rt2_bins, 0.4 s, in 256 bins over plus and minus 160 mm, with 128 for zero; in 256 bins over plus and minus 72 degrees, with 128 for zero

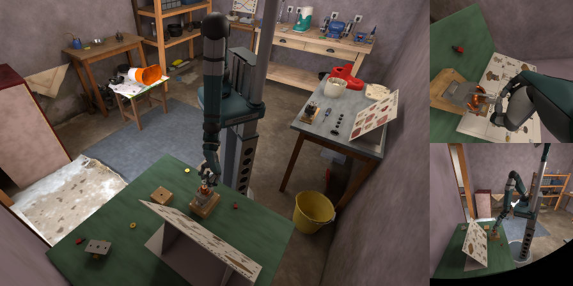R 302 393 163, 61 11 -78, -17 98 0, 8, tips 18 29 106, 19 62 108, 6 44 67. Base. Camera 508 912 883, -33 -67 -67, -91 42 2

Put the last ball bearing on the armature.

0 128 129 122 127 129 128 239 128 128 128 128 128 128 128 128 128 128 128 128
